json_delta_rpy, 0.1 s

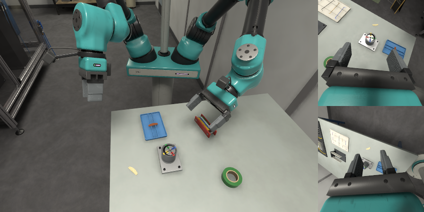R 732 -199 1099, 51 -5 -86, -71 -59 -39, 46. L 728 128 1026, 47 -68 -56, -83 -56 -1, 93. Camera 1094 2 1431, -70 -2 -71, -4 100 2

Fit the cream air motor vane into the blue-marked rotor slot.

{"right": {"position": {"x": 10.7, "y": 11.6, "z": -16.9}, "rotation": {"roll": 3.6, "pitch": 3.5, "yaw": -9.5}}, "left": {"position": {"x": -4.4, "y": 11.7, "z": 5.7}, "rotation": {"roll": 1.4, "pitch": 0.9, "yaw": -0.2}, "grip": 1.00}}
